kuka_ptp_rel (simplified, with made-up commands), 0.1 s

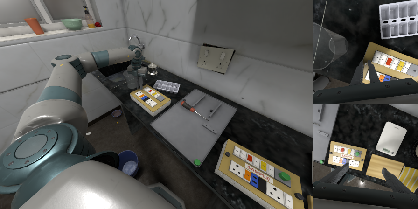R joints 107 70 -80 123 -70 108 -123, 440 -382 1090, 0 0 -100, 0 -100 0, 128. L joints 89 65 -89 87 -91 89 -142, 606 521 906, 0 0 -100, 28 -96 0, 17. Torso joints 661. Base. Camera 122 45 1388, 59 39 -71, 55 -84 0

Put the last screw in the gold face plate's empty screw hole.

L: PTP_REL {A1 0.08, A2 0.02, A3 0.03, A4 0.10, A5 0.03, A6 0.10, A7 0.08}
L: GRIP(22.4)
